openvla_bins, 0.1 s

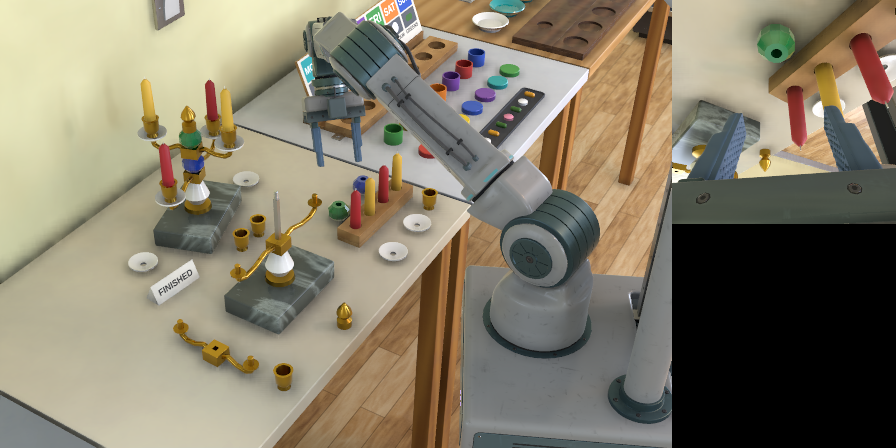R 6 -125 1867, 12 98 15, 98 -14 17, 62. Base. Camera 1153, -1 -80 -60

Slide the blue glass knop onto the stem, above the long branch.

135 129 144 128 117 119 143 128 128 128
